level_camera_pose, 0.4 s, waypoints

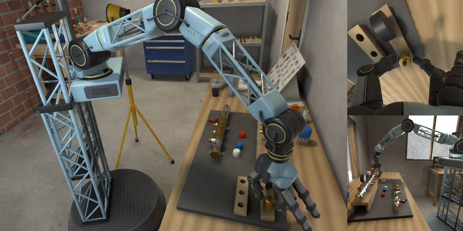R 263 654 550, 0 100 0, 69 0 -73, 41, tips 0 -34 176, 30 124 157, 0 31 178, -30 125 157. Base. Camera 733, -3 51 86, 100 7 0
R566664388500600500569500427041t500500500i500500500m500500500r500500500 B500500500

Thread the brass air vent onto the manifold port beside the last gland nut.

R566664388500600500569500427024t500508500m500491500
